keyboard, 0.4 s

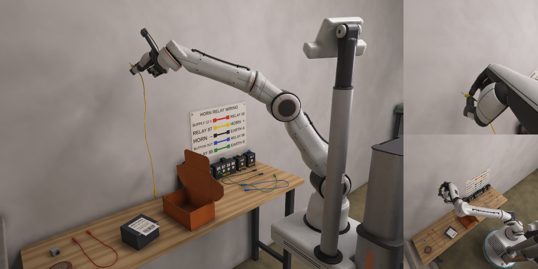R -282 55 1177, -83 41 37, 26 -29 92, 0, tips 25 53 154, 26 78 156, 9 64 88, -14 62 79, -32 60 71. Base. Camera 761, -1 28 96, 100 5 0

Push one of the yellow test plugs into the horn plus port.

> d13 r51 w9 i3 q1 j4
